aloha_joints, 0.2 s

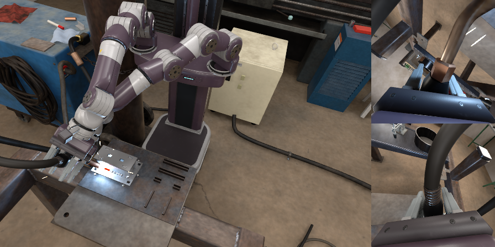R joints -15 55 16 40 -50 38 -150, 759 -117 929, 70 -30 -65, 7 -87 49, 44. L joints -31 66 30 19 117 -16 -75, 725 -150 836, 83 -21 -52, -8 88 -48, 48. Torso joints 600. Base. Camera 982 287 1528, -65 -16 -74, -33 94 8
[-0.548, 1.144, 0.530, 0.332, 2.041, -0.285, -1.308, 0.51, -0.256, 0.953, 0.271, 0.696, -0.873, 0.665, -2.614, 0.47, 0.600, 0.000, 0.000, 0.000]

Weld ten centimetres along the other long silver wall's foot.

[-0.565, 1.156, 0.470, 0.362, 2.075, -0.327, -1.325, 0.41, -0.268, 0.963, 0.265, 0.695, -0.875, 0.679, -2.634, 0.33, 0.600, 0.000, 0.000, 0.000]
